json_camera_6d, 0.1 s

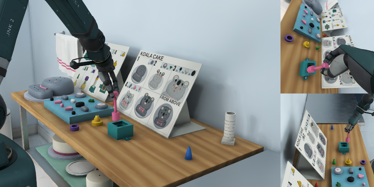R -97 -4 1188, 28 93 26, 7 -28 96, 20, tips 16 29 124, 21 63 125, 4 65 125. Base. Camera 1285, 1 -96 -27
{"arm": {"position": [-0.097, -0.004, 1.188], "rotation": [-0.959, 0.248, 0.140, 0.066, -0.284, 0.956], "gripper": 0.020, "thumb": [0.016, 0.029, 0.124], "index": [0.021, 0.063, 0.125], "middle": [0.004, 0.065, 0.125]}, "base": [0.000, 0.000, 0.000]}

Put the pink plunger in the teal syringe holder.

{"arm": {"position": [-0.082, -0.002, 1.208], "rotation": [-0.963, 0.201, 0.182, 0.119, -0.288, 0.950], "gripper": 0.006, "thumb": [0.016, 0.038, 0.122], "index": [0.021, 0.059, 0.123], "middle": [0.004, 0.061, 0.124]}, "base": [0.000, 0.000, 0.000]}
